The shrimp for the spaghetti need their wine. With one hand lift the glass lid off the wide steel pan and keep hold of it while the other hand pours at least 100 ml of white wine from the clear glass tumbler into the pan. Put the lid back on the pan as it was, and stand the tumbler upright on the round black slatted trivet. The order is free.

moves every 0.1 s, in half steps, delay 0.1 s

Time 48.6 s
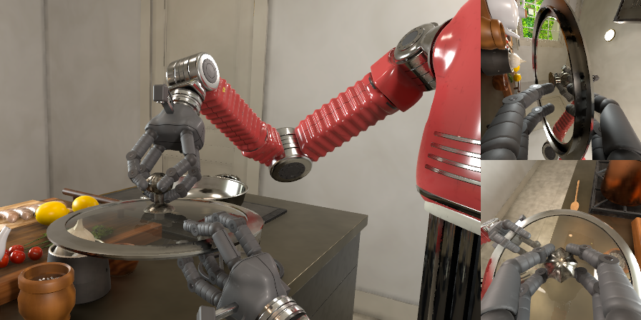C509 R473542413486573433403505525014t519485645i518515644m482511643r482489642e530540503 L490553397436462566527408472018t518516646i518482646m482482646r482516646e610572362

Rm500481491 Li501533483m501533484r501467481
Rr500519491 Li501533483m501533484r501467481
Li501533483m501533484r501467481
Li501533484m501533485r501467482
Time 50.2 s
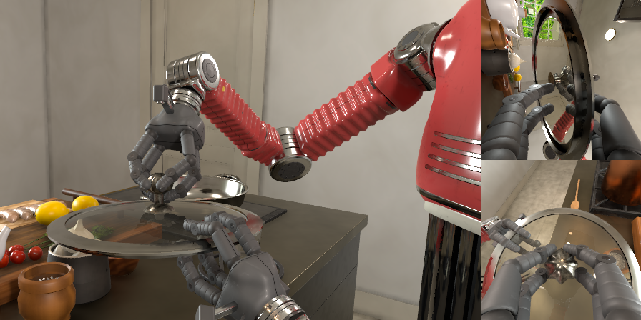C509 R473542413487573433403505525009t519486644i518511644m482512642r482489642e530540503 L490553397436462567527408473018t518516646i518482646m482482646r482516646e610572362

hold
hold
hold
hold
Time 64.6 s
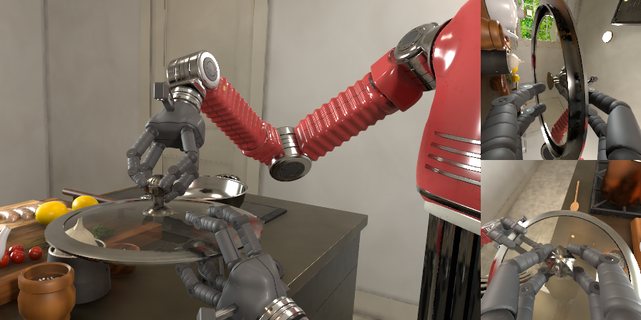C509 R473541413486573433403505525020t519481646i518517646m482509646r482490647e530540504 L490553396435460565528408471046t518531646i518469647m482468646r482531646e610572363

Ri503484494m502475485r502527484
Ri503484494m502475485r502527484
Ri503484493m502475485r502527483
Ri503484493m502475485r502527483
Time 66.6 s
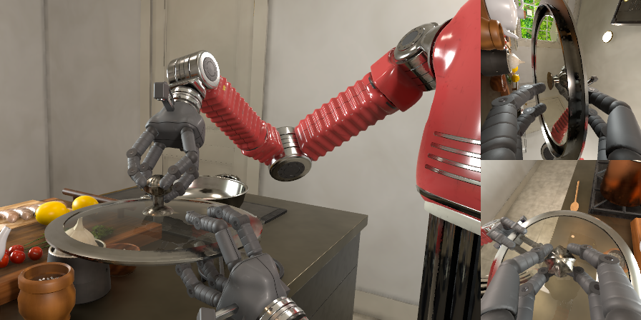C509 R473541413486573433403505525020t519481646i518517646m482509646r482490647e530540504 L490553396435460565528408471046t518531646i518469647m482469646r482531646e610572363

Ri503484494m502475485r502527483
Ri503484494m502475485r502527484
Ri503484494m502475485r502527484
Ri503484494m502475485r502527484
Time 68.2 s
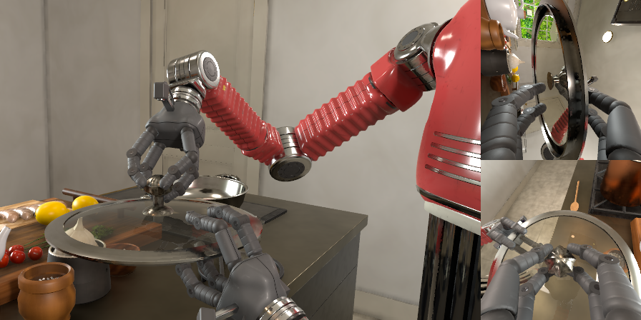C509 R473541413486573433403505525020t519481646i518517646m482509646r482490647e530540504 L490553396435460565528408471046t518531646i518469647m482469646r482531646e610572363

Ri502484494m502475485r502527483
Ri502484494m502475485r502527483
Ri502484494m502475485r502527483
Ri502484494m502475485r502527483
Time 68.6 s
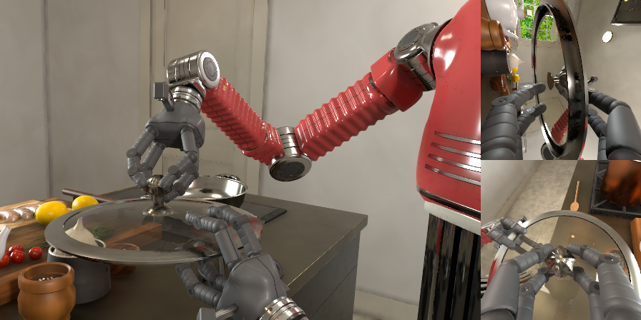C509 R473541413486573433403505525020t519481646i518517646m482509646r482490647e530540504 L490553396435460565528408471046t518531646i518469647m482469646r482531646e610572363

Ri502484494m502475485r502527483
Ri502484494m502475485r502527483
Ri502484494m502475485r502527483
Ri502484494m502475485r502527483
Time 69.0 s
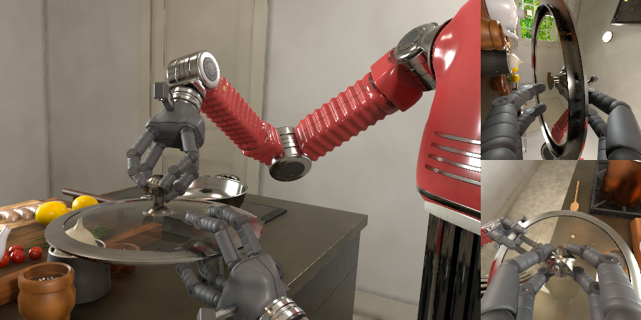C509 R473541413486573433403505525020t519481646i518517646m482509646r482490647e530540504 L490553396435460565528408471046t518531646i518469647m482469646r482531646e610572363

Ri502484494m502475485r502527483
Ri502484494m502475485r502527483
Ri502484494m502475485r502527483
Ri502484494m502475485r502527483
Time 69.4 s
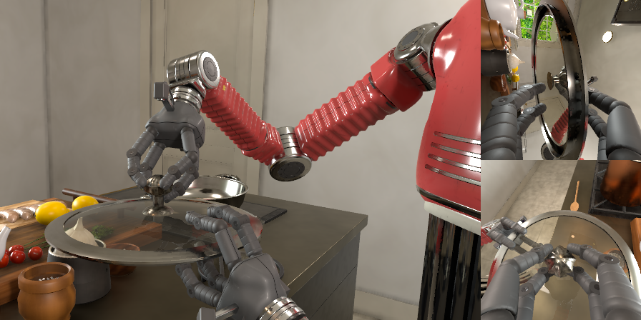C509 R473541413486573433403505525020t519481646i518517646m482509646r482490647e530540504 L490553396435460565528408471046t518531646i518469647m482469646r482531646e610572363

Ri502484494m502475485r502527483
Ri502484494m502475485r502527483
Ri502484494m502475485r502527483
Ri502484494m502475485r502527483
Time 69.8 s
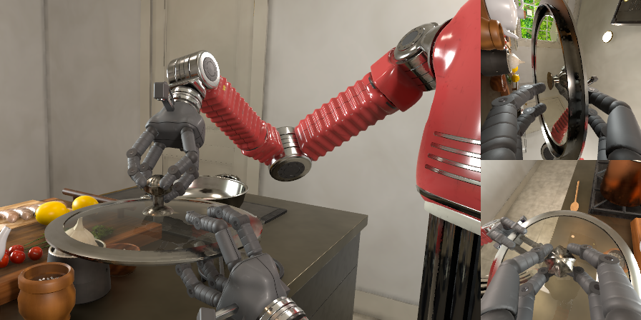C509 R473541413486573433403505525020t519481646i518517646m482509646r482490647e530540504 L490553396435460565528408471046t518531646i518469647m482469646r482531646e610572363

Ri502484494m502475485r502527483
Ri502484494m502475485r502527483
Ri502484494m502475485r502527483
Ri502485494m502475485r502527483
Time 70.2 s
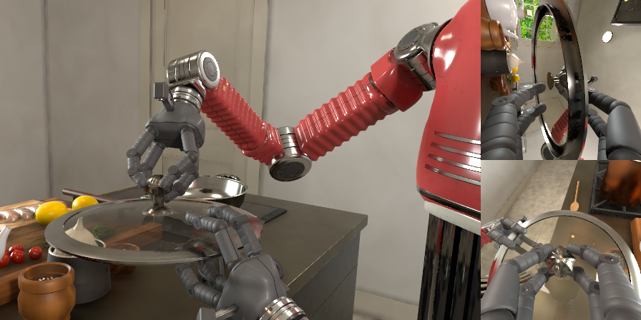C509 R473541413486573433403505525020t519481646i518517646m482509646r482490647e530540504 L490553396435460565528408471046t518531646i518469647m482469646r482531646e610572363

Ri502485494m502475485r502527483
Ri502485494m502475485r502527483
Ri502484494m502475485r502527483
Ri502484494m502475485r502527483
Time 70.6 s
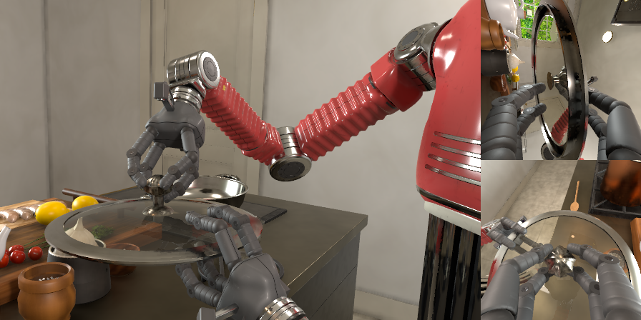C509 R473541413486573433403505525020t519481646i518517646m482509646r482490647e530540504 L490553396435460565528408471046t518531646i518469647m482469646r482531646e610572363

Ri502485494m502475485r502527483
Ri502485494m502475485r502527483
Ri502485494m502475485r502527483
Ri502485494m502475485r502527483 Lt500502500i500498500m500498500r500502500
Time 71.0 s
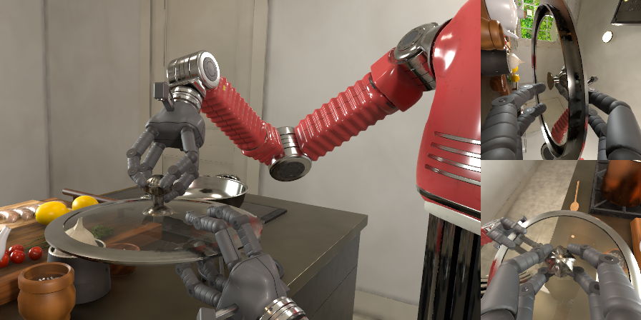C509 R473541413486573433403505525020t519481646i518517646m482509646r482490647e530540504 L490553396435460565528408471046t518531646i518469647m482469646r482531646e610572363

R502492504i502485494m502475485r502527483 L507496497t500506500i500495500m500495500r500506500
R502492511i502485494m502475485r502527483 L510496492t500509500i500491500m500492500r500509500
R503492533i502485494m502475485r502527483e510500518 L517496485t500511500i500489500m500489500r500511500
R503490554500502500500i502485494m502475485r502527483e519498534 L527498477t500511500i500488500m500488500r500512500
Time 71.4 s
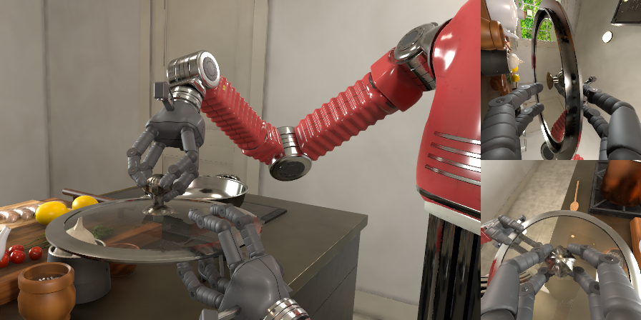C509 R472541416486573433403505525020t519481646i518517646m482509646r482490647e531540505 L492553395435460565527408471062t518539646i518461647m482462647r482539647e612572362

R503488580500506500500i502485494m502475485r502527483e528492553 L538500467t500511500i500488500m500488500r500512500
R503486599500510500500t499509497i502483494m502473484r502529482e537488569 L546500458t500511500i500488500m500488500r500512500
R504484609500514500500t499508497i502485494m502475485r502527483e545484574 L553502451t500511500i500488500m500488500r500512500
R504482609500518500500t499509497i502483494m502473484r502529482e549482572 L554502449t500512500i500488500m500488500r500512500
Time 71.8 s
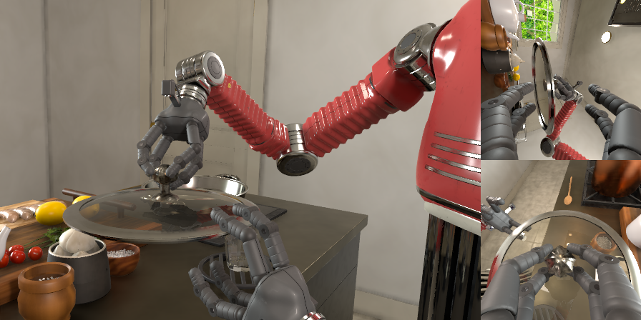C509 R472539435482573434405505531020t518481646i518517646m482509646r482490647e539538518 L500554386435460565527408471090t518553646i518447647m482447647r482553647e620573358

R502480611500520500500t499511496i502480492m502470482r502531480 L551502450t500510500i500490500m500490500r500510500
R502482611502522501500t499513495i502477490m502468479r502534477 L544502457
R503486614502522501500t499514494i502475488m502467477r502535475e561478561 L532502468
R504490612501522498500i502476489m502467478r502535475e560484551 L521500482
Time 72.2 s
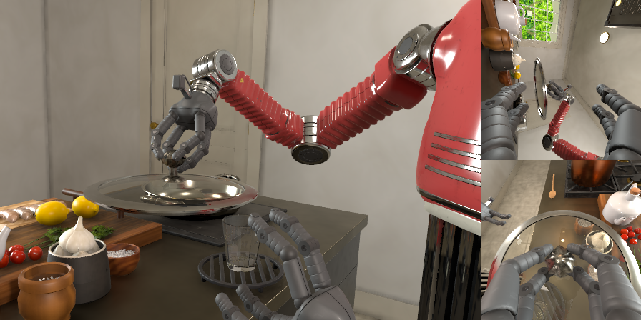C509 R472537459471573438411504546020t518481645i518517646m482509646r482490647e551533533 L509555377435460565527408471109t518563647i518438647m482438647r482562647e628573353

R501494613501522498500i502476489m502467478r502535475 L511498490
R500496614503524499500i502476489m502467478r502535475
R502496615502524501500i502476489m502467478r502535475
R502496615500524500500i502476489m502467478r502535475e551506516
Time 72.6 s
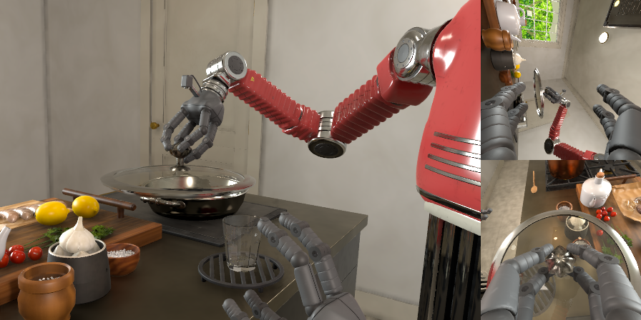C509 R472537483461573444420504560019t518482645i518517646m482509646r482490647e564531541 L510555376435460565528408471110t518563647i518437647m482438647r482562647e629573353

R501496617500524500500i502476489m502467478r502535475e542510508
R501498617501524498500i502476489m502467478r502535475
R501498613503522499500i502476489m502467478r502535475
R502498615503524499500i502476489m502467478r502535475
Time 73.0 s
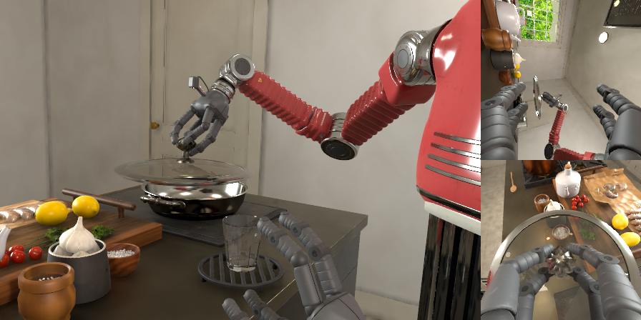C509 R471537508453573451431504573019t518482645i518517646m482509646r482490647e572532543 L510555376436460565528408471110t518563647i518437647m482438647r482562647e629573353

R503500614500524500500i502476489m502467478r502535475
R501504613500524500500i502476489m502467478r502535475
R501512613503524499500i502476489m502467478r502535475
R501518610503524499500i502476489m502467478r502535475e510504499
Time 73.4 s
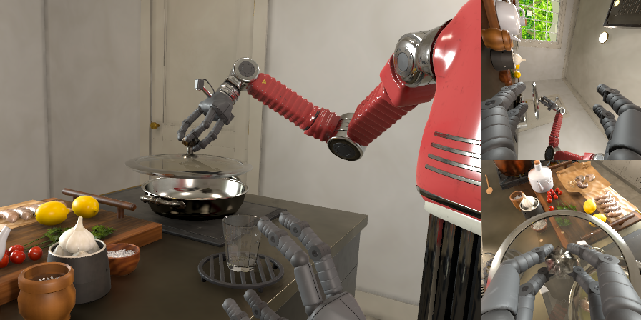C509 R471539532445573460445504583019t518482645i518517646m482509646r482490647e576532544 L510555376435460565528408471110t518563647i518437647m482438647r482562647e629573353

R502524611500524500500t499513495i502476489m502467478r502535475
R501526613500524500500i502476489m502467478r502535475
R501528613503522499500i502476489m502467478r502535475
R502528608503520499500i502476489m502467478r502535475
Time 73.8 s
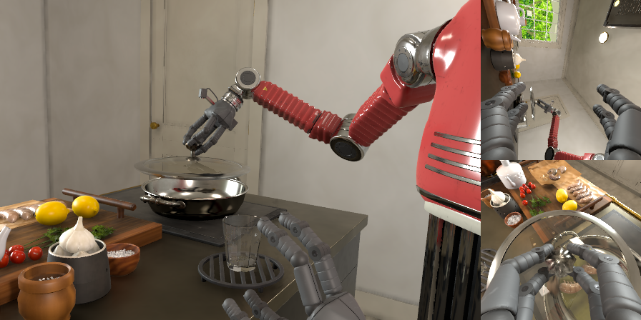C509 R471546556439574470459503591019t518482645i518517646m482509646r482490647e577532544 L510555376435460565528408471110t518563647i518437647m482438647r482562647e629573353

R503530599500516500500i502476489m502467478r502535475
R501532587500510500500i502476489m502467478r502535475
R500534567i502476489m502467478r502535475
R500538548i502476489m502467478r502535475e481498497
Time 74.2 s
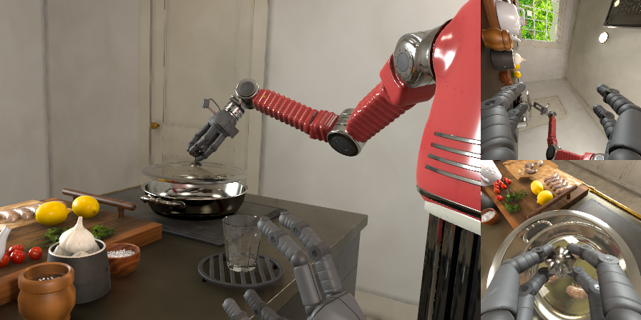C509 R471554575437574475466504594019t518482645i518517646m482509646r482490647e575529546 L510555376435460565528408471110t518563647i518437647m482438647r482562647e629573353

R501532524i502476489m502467478r502535475
R502528508i502476489m502467478r502535475
R503518499i502476489m502467478r502535475
R504512498i502476489m502467478r502535475
